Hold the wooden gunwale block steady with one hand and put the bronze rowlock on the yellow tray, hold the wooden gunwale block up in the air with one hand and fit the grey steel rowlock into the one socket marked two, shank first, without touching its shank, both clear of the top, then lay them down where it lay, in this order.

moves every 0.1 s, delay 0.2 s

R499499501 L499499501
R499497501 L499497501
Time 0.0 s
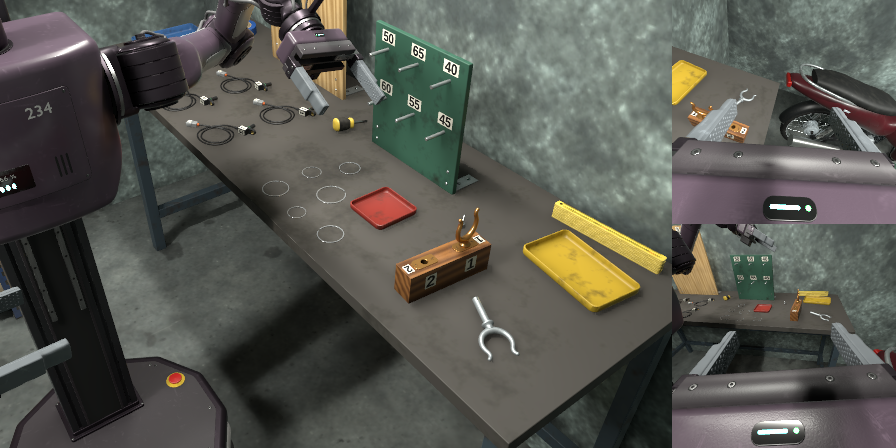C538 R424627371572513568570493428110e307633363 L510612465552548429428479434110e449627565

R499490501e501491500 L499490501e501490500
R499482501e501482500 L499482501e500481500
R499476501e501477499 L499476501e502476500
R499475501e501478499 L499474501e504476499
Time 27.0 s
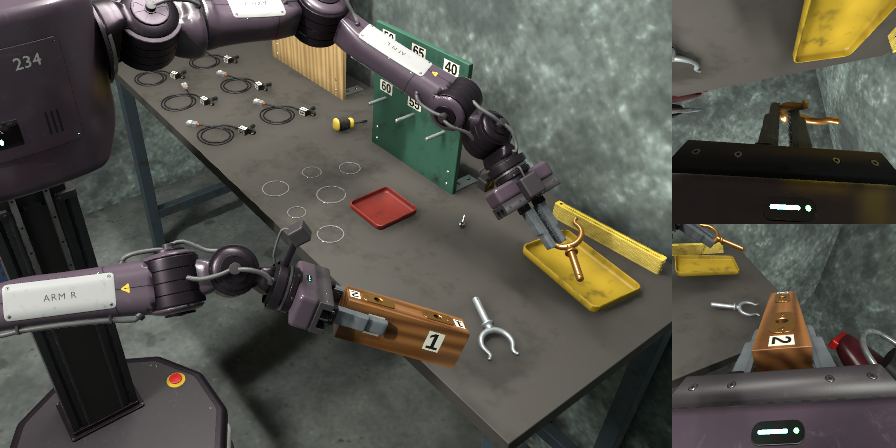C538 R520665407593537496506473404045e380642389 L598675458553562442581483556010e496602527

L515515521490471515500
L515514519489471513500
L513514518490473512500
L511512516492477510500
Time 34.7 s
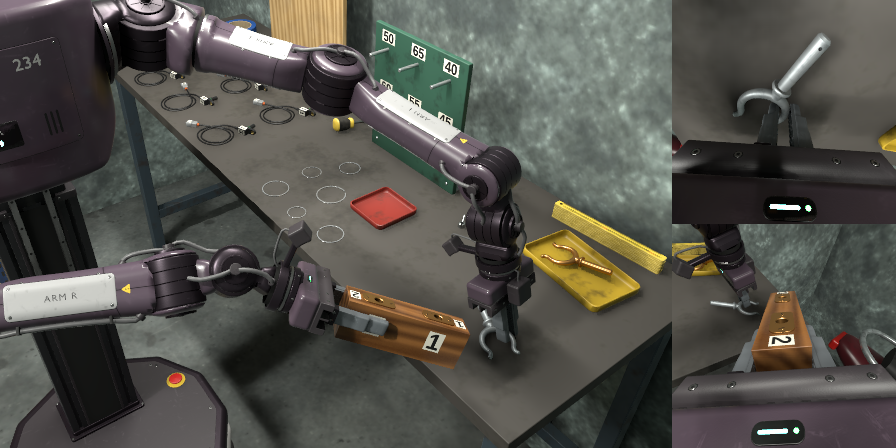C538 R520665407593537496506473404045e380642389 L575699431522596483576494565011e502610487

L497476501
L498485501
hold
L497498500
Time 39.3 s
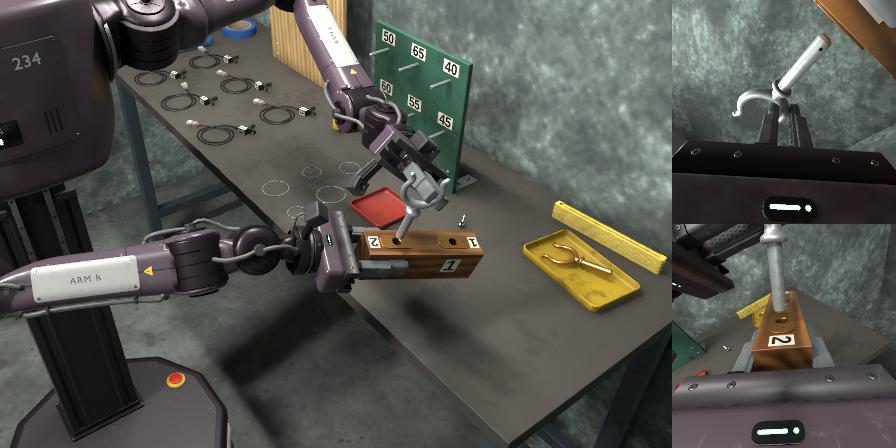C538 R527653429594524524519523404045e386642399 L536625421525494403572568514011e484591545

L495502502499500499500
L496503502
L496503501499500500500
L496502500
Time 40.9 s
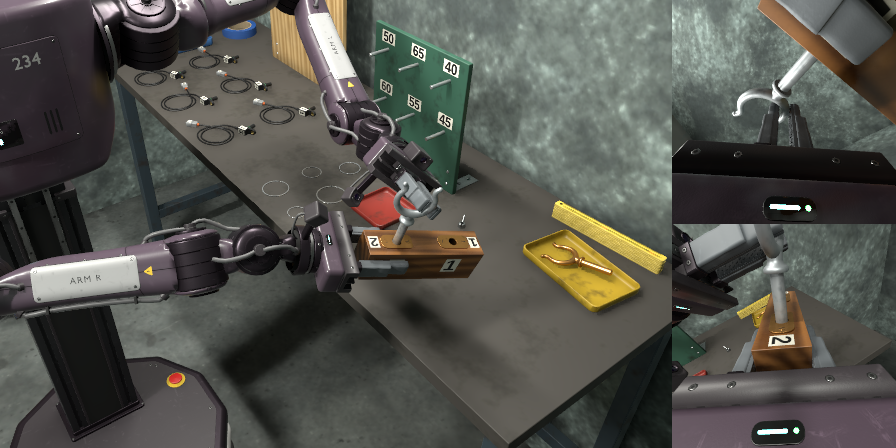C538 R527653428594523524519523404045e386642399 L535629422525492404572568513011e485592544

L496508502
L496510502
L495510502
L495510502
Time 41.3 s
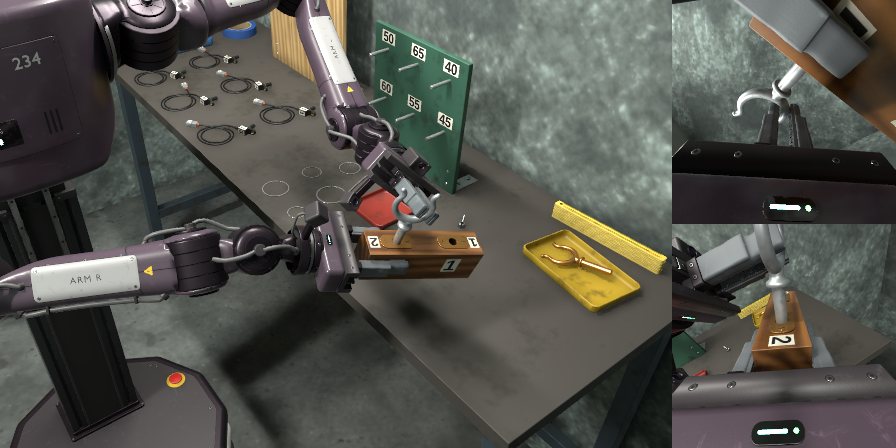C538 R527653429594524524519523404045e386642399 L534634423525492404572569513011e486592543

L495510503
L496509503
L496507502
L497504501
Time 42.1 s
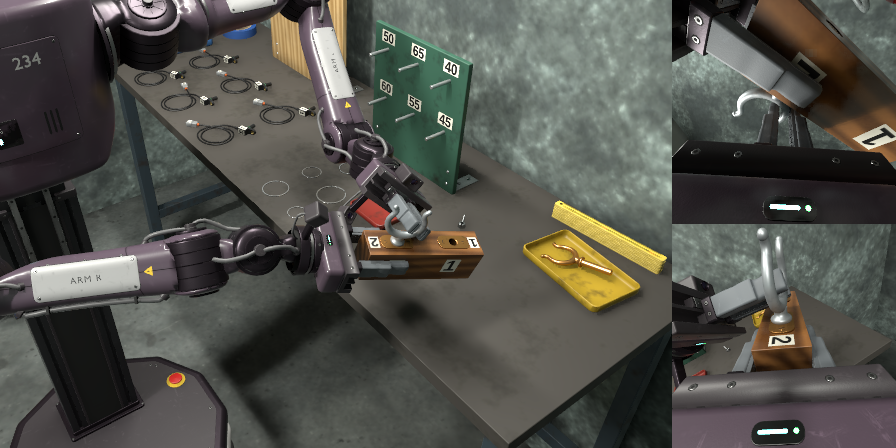C538 R527653428594524524519523404045e386642399 L533640424525492404572569513011e488594540

hold
L498499500500500500511
hold
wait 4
L498499501
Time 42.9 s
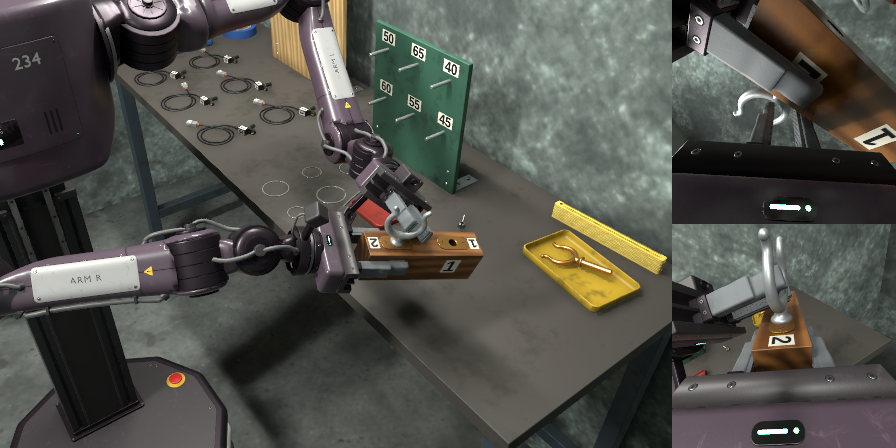C538 R527653428594524524519523404045e386642399 L533640424525492404572569513022e488594540

L497499504
L496500508
L495500513
L494500517
L492500520
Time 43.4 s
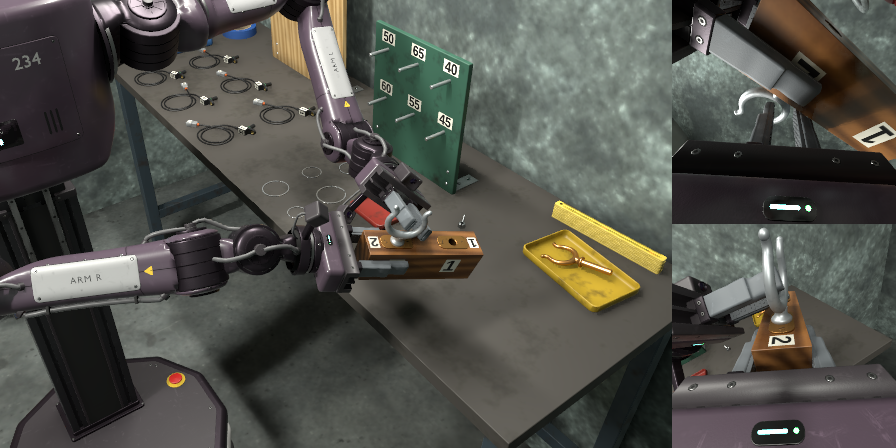C538 R527653429594524524519523404045e386642399 L532640428525492404572569513022e487593542

L494500523500500501540
R497499500498499498500 L503499523503499504540
R497501500495499497500 L515497521506499508540
R497504500490499496500 L533495518510499514540
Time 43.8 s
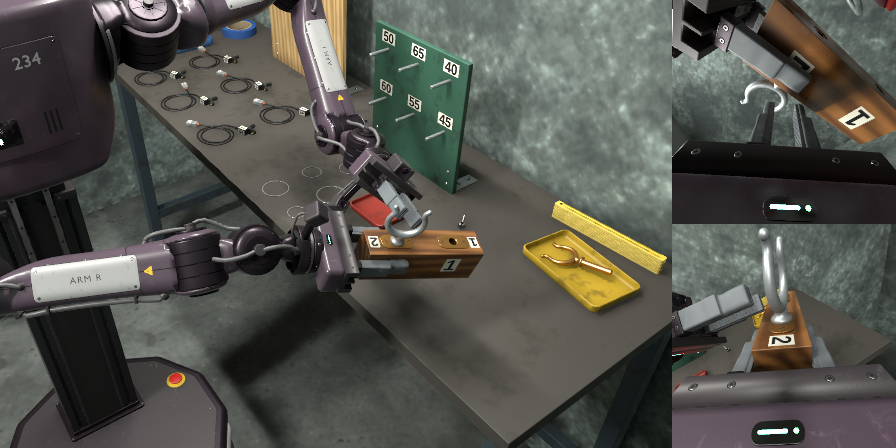C538 R527653429594523524519521404045e386642398 L531641437526495404569570515022e483589546

R497506501486498495500 L548494516515499521540
R497507502483497495500 L550495515519498526532
R497508502482497494500 L544498513521497528500
R496507501483497494500 L529504509521497528500
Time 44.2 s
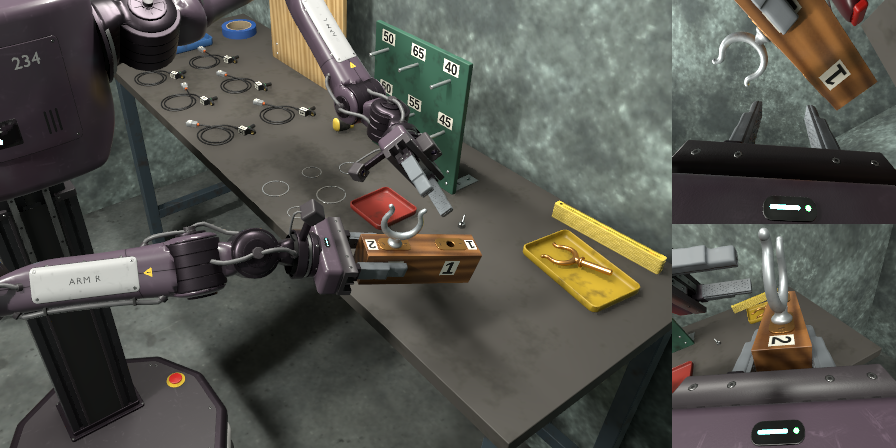C538 R527657429595523522523500403045e386641396 L550639444525523406546583533072e478584550

R496507501484497494500 L515508505520497527500
R497506502485497494500 L502513501519497526500
R497506502485498495500 L489517498519498526500
R497504502486498495500e506491496 L480520495519498525500
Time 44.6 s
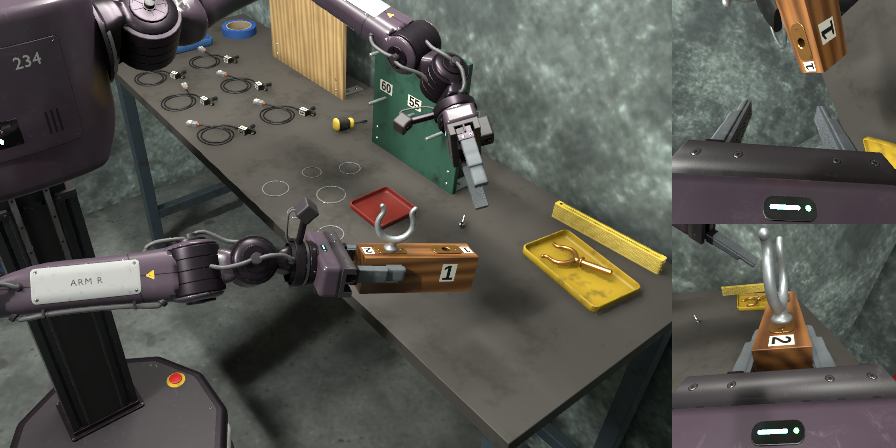C538 R526661429595521521526474407045e386640394 L559643446512557419508581559075e485585544

R497504501487498495500e506490495 L471523492518498525500
R497504500488498496500e506491497 L463524490517498524500
R497503501492498497500e506492499 L467519492514499518500
R497500501495499497500 L476512495509500511500
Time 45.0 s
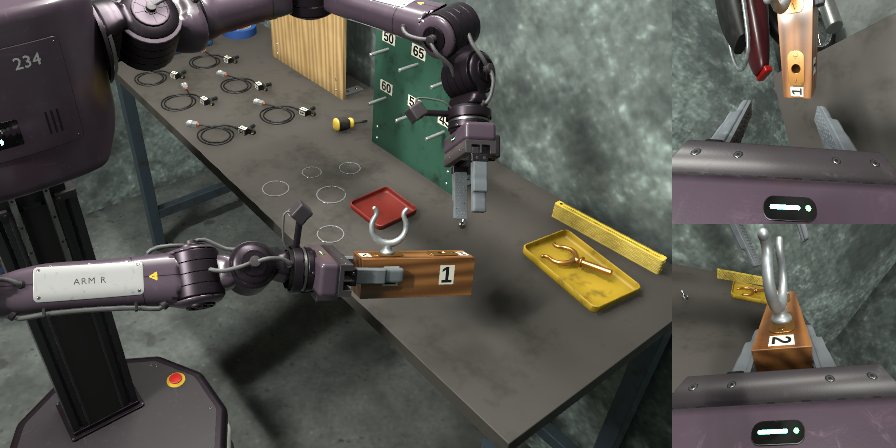C538 R526664430596520520527456415045e387636392 L551651444491575435481563575075e495596531

L487505498505501505500
hold
hold
L497500501
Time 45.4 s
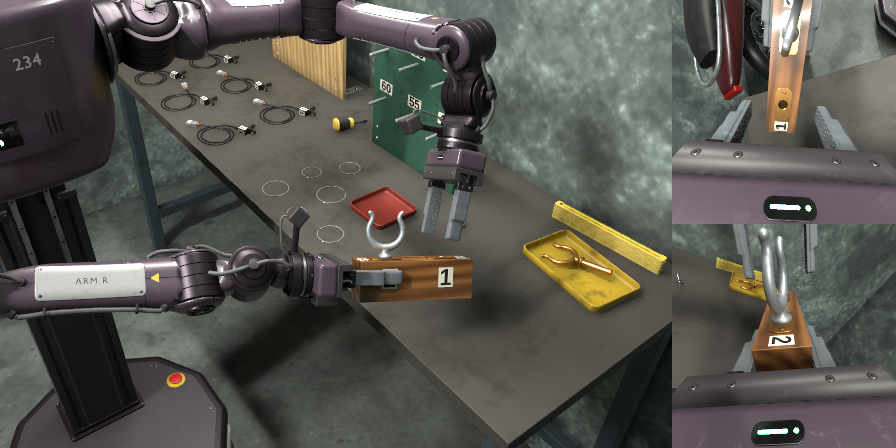C538 R525665430596519520527449418045e388635391 L543656441480580444472550582075e497599525

hold
hold
hold
hold
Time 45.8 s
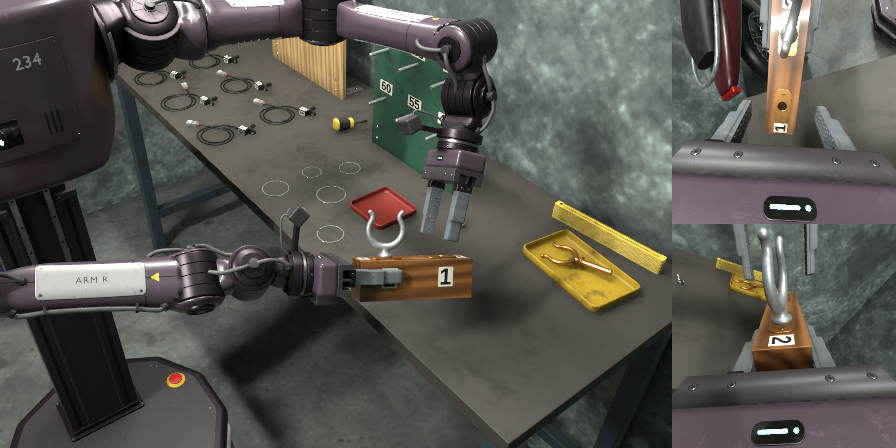C538 R526665430596519520527449418045e388635391 L543656442480580444473550582075e497599525

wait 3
L497502499499500499500
L495505496
L494510491500499499500
L493516487500499499500
R498497500 L493519486
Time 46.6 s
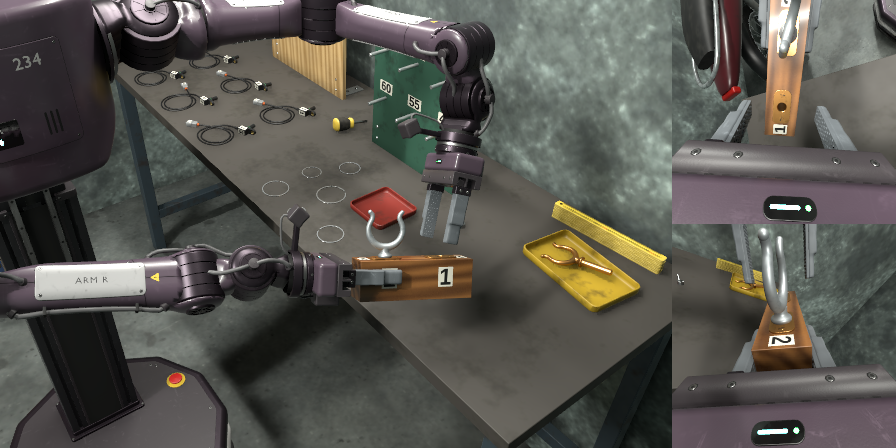C538 R525665430596519520527449418045e388635391 L542659439481580444473551582075e497600526

L493519486
L493518487
L494516489
L495511492
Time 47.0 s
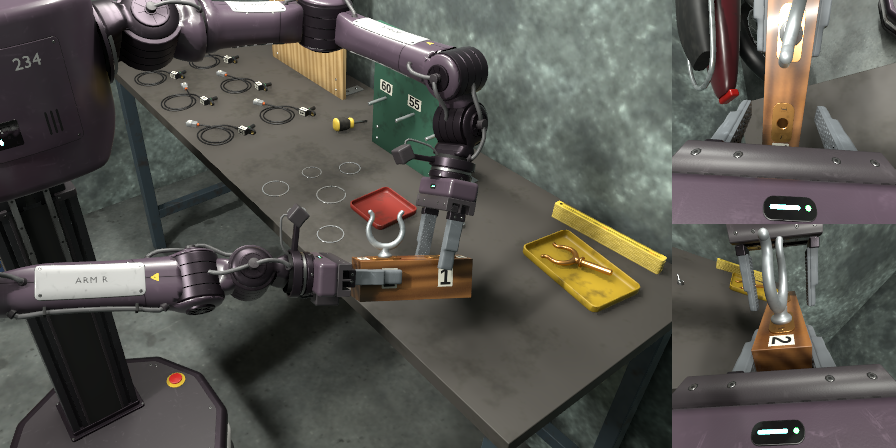C538 R526665430596519520527449418045e388635391 L540667434481580443473551582075e498603523

L496506496
L497502498
hold
hold
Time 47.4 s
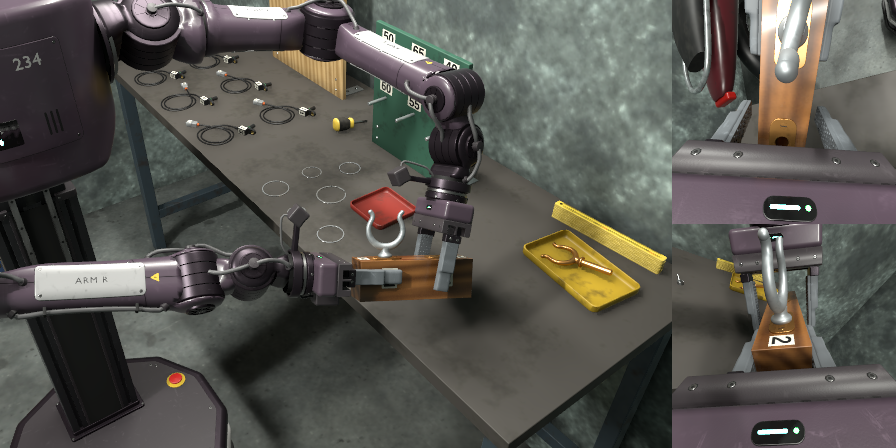C538 R525665430596519520527449418045e388635391 L539672430481580444473551582075e498605521

L498498501500500499460
L498498501500500499460
L498499501500500500460
hold
L498499500500500500464
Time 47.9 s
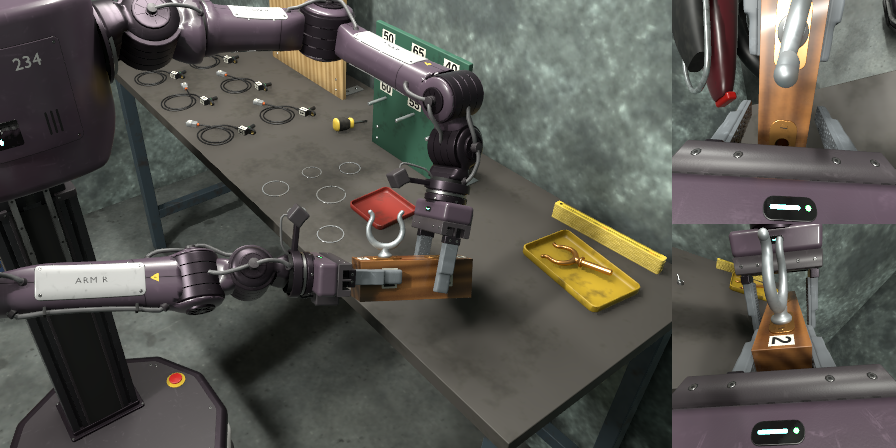C538 R525665430596519520527449418045e388635391 L539672430481580444473551582066e498605522

hold
hold
hold
hold
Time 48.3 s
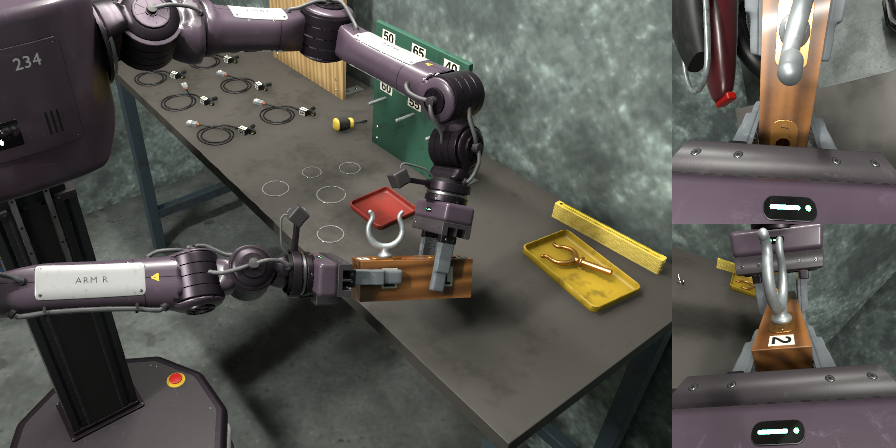C538 R525665430596519520527449418045e388635391 L539672430481580444473551582045e498605521

hold
R498497500500500500530
hold
R498498500
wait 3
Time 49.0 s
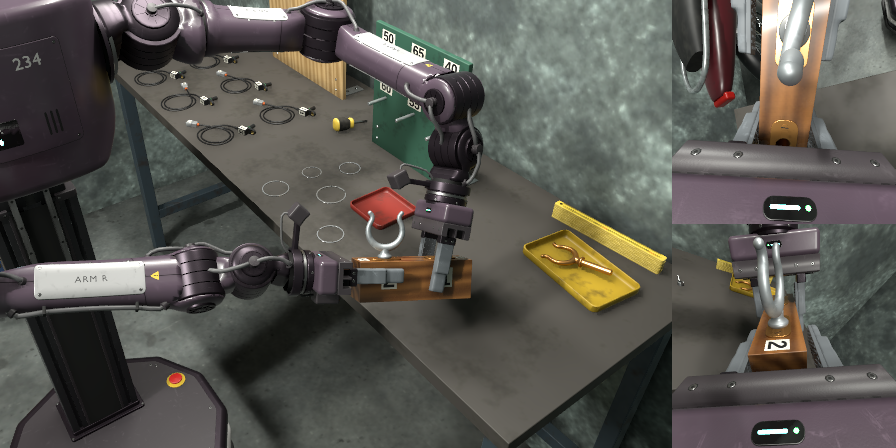C538 R526664430596519520527449418075e388635391 L539673430482581444473551582045e498605522

R496499500
R492498499
R486497498
R479495496
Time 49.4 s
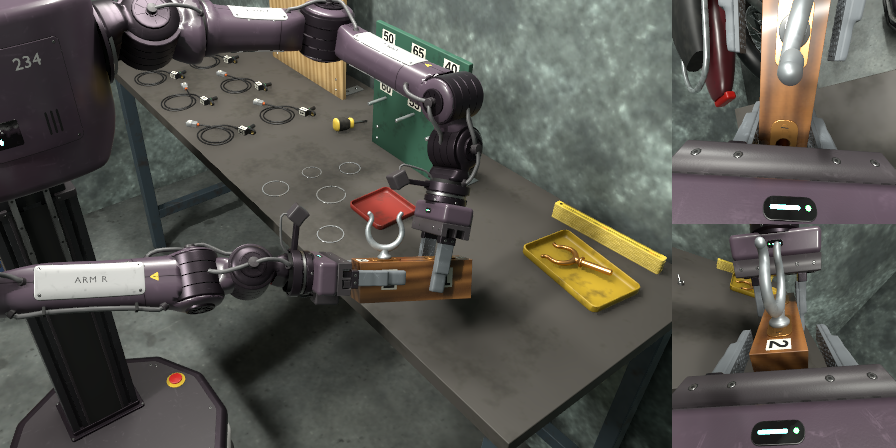C538 R524664430596520520527449418075e387635390 L539672430482581444473551582045e498605522

R474494495
R469493494
R466492494 L499497505501499501500
R464492493 L502496511504498501500
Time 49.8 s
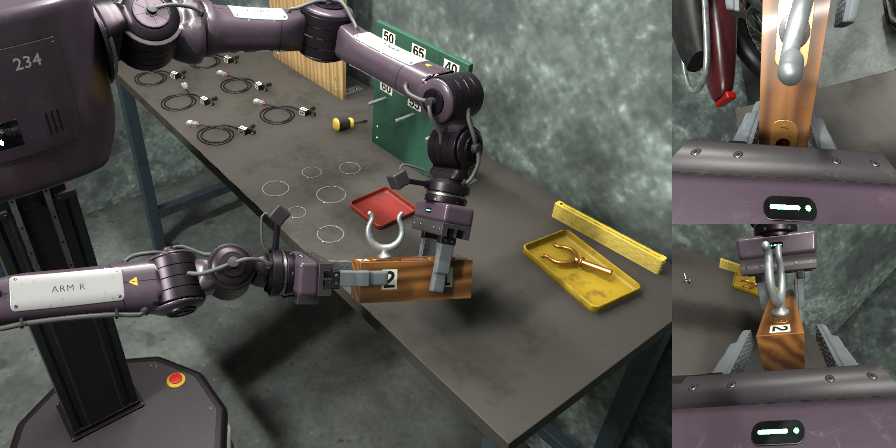C538 R516663428596520520527449418075e378636382 L539672430482581444473551582045e498605522

R464492494 L508496522508496501500
R467493494 L515498535513494502500
R475494495 L517501541516493502500
R485496498 L515505538515493502500
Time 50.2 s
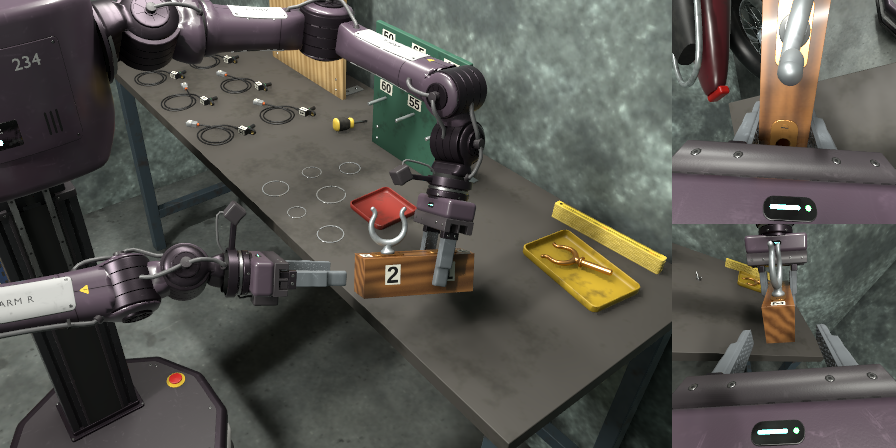C538 R499659425596520520527449418075e366636373 L544672440484587453468540586045e499604521

R491498499 L514508535514494501500e506494486
R494499499 L514512536514494502500e507488483
L516516540515493502500e507488479
L515520538515493501500e508496475
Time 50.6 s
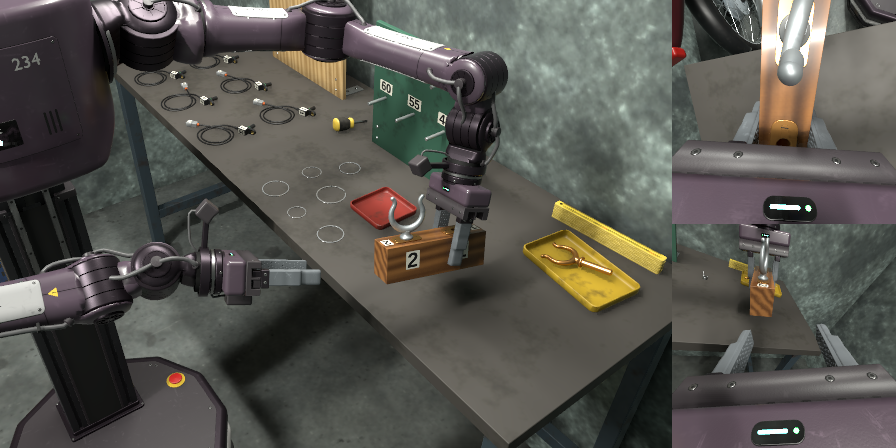C538 R494658424596520520527449418075e362635371 L551677456485595472459519589045e501601516

L513522531513494500500e506503474
L507522523509496501500
L503519515505498501500
L500513508503499500500
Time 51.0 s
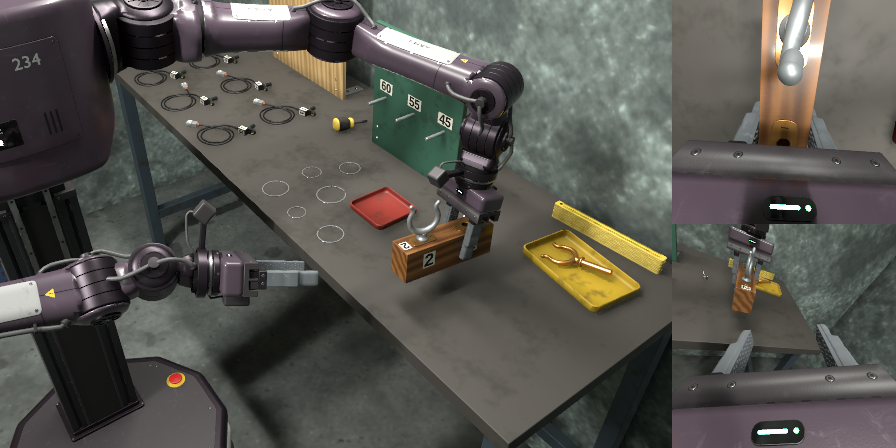C538 R494658424596520520527449418075e362635371 L558687469486598490451502587045e503601508

L498507503
L496502501
L496499500
hold
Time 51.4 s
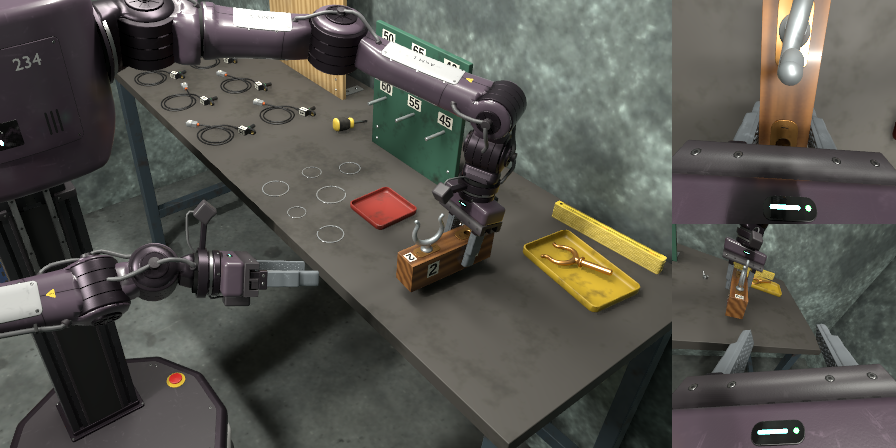C538 R494658424596519520527449418075e362635371 L559693471487599493450500587045e503603505

hold
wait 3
L496495500
hold
hold
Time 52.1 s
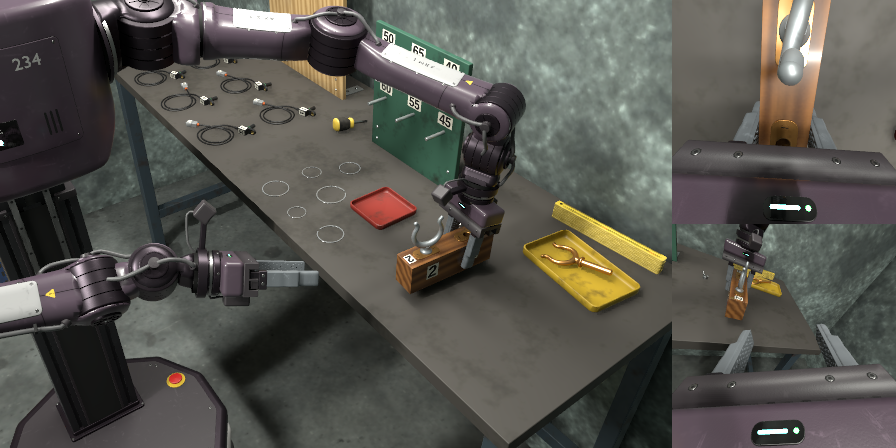C538 R494658424596520520527449418075e362635371 L559693471487599493450500587045e503603505

hold
L497498501
L496500501
L496504500499500501500
L497506500
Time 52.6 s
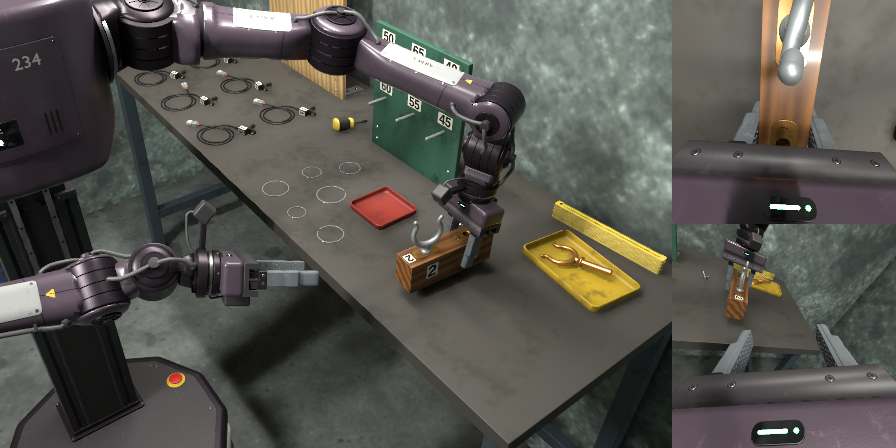C538 R494658424596520520527449418075e362635371 L559693471487599493450500587045e503603506

L497507500500500502500
L497506501
L496504500
L496501501499499501523
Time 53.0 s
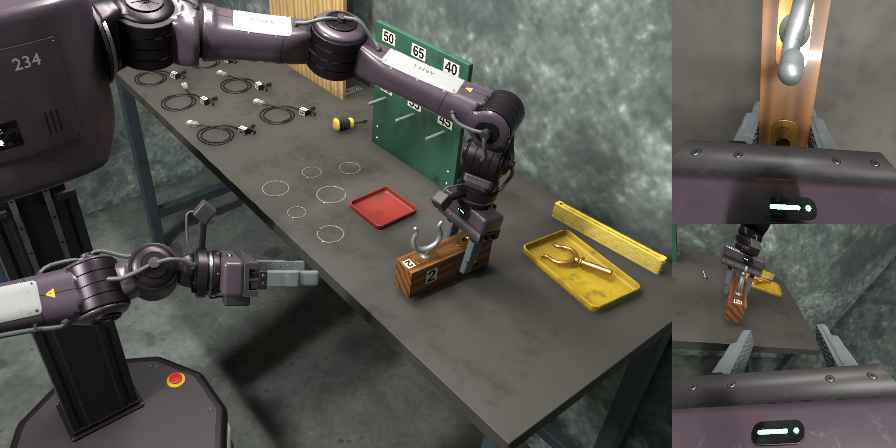C538 R494658424596520520527449418075e362635371 L559697471485599492450499587045e503606502

R498499501 L496499501
hold
hold
hold
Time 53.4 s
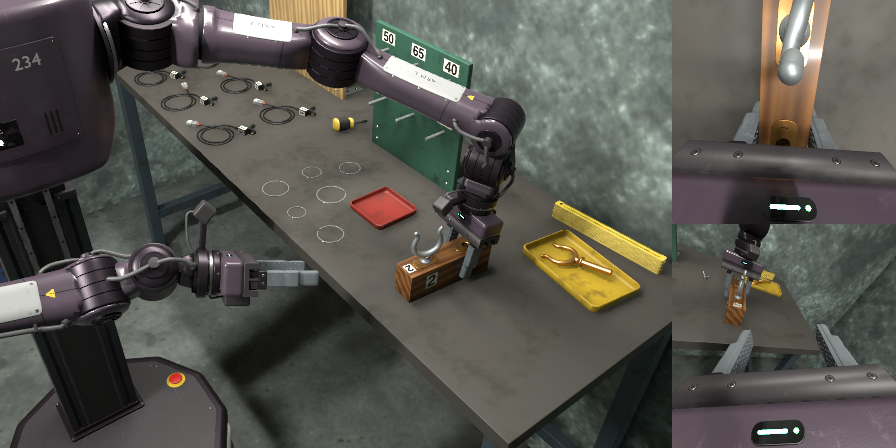C538 R494658424596519520527449418075e362635371 L558699471485598492449499586045e503606501

hold
hold
hold
hold
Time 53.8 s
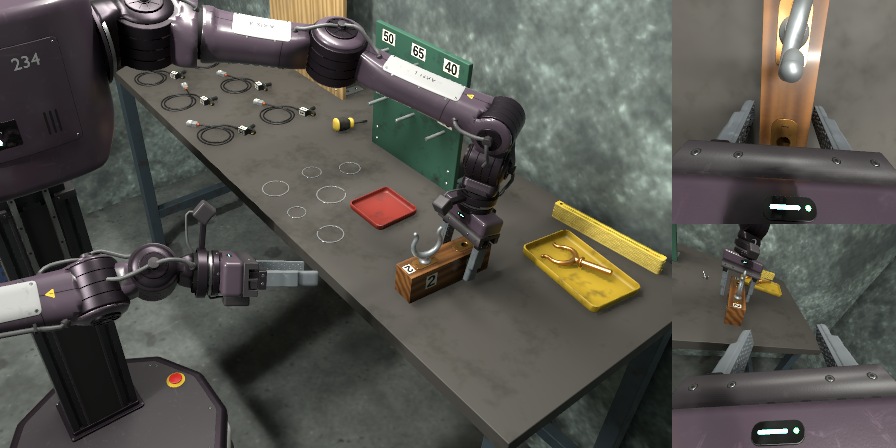C538 R494658424596519520527449418075e362635371 L558698471484598492449499586068e503606501

hold
hold
hold
L497500500
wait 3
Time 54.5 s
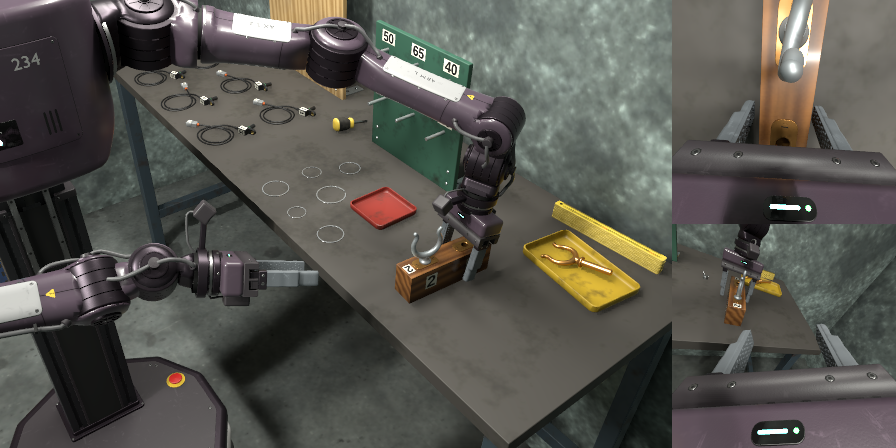C538 R494658424596519520527449418075e362635371 L558699471484598492449499586068e503606500

L498494501
L499488502
L500479502
L501472502e501486500
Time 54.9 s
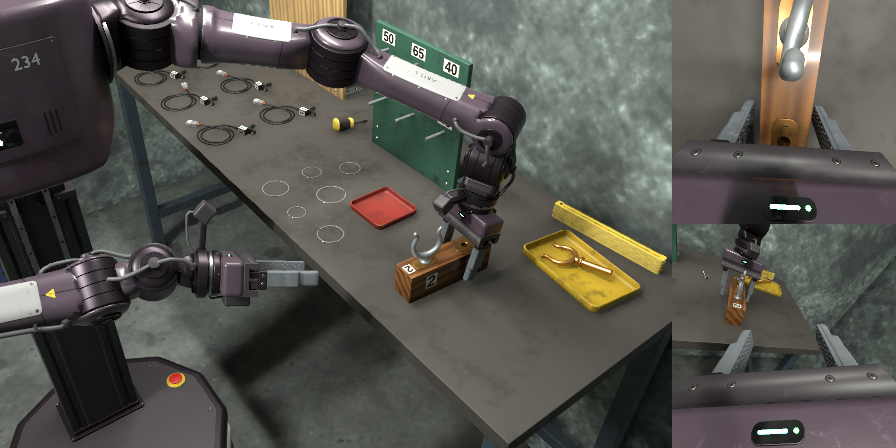C538 R494659424596519520527449418075e362635371 L559696471484598491449499586068e503605501

L501467503500501498500e501481508
L501464505499500497500e499480515
L498463506496500494500e495482533
L496463507493500490500
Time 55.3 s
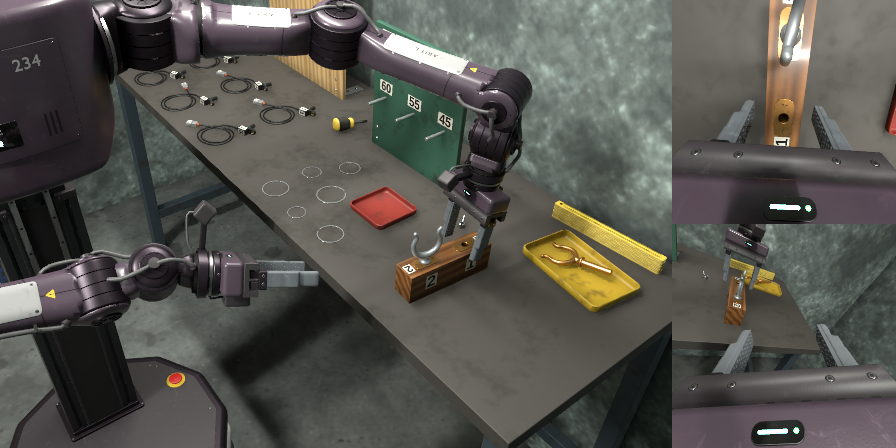C538 R494658424596519520527449418075e362635371 L560681473488599490449502586068e503597507

L495460510491500486500
L494457510490500484500
L493459508491500484500
L494464506492500486500
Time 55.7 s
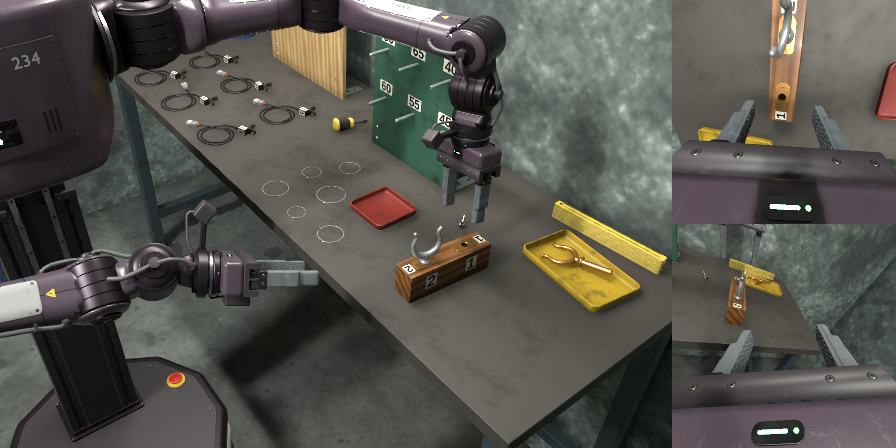C538 R494658424596519520527449418075e362635371 L559663477509597477452525584068e493594533

L496474504494500491500e483504521
L498484503496500494500e490505511
L499492501
L498497501
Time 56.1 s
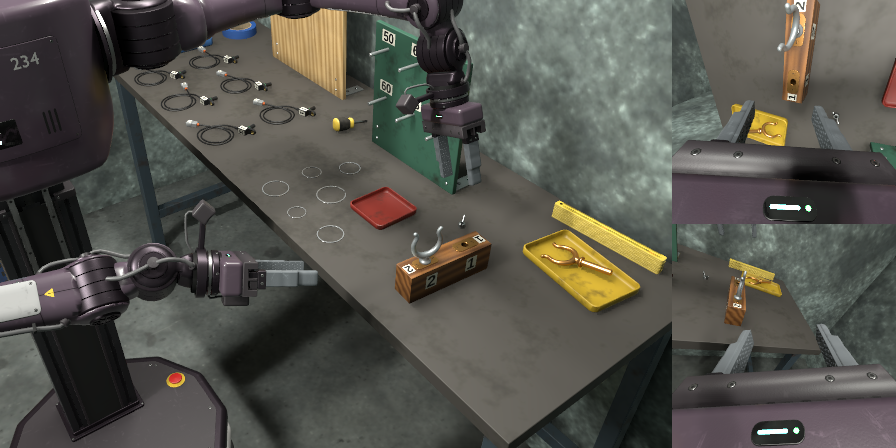C538 R494659424596520520527449418075e362635371 L557654479522593470456537582068e484595545

hold
hold
hold
hold
L499499500
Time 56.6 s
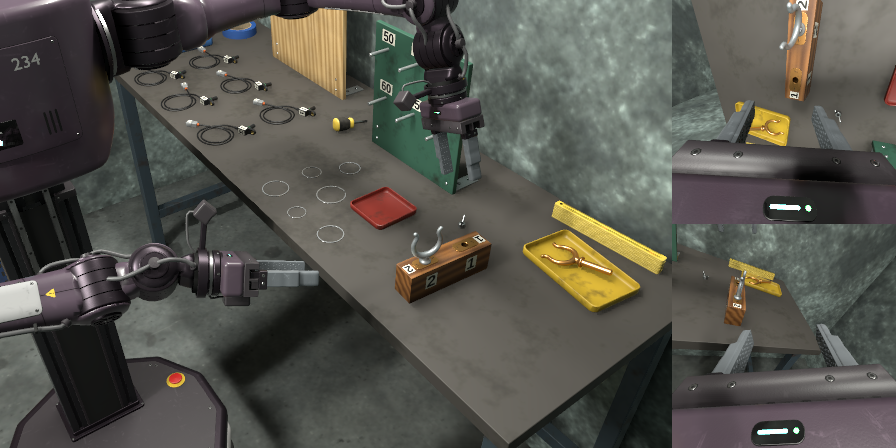C538 R494658424596519520527449418075e362635371 L557653479522593469457538582068e484595545

L500499500
L500499500
hold
hold
hold
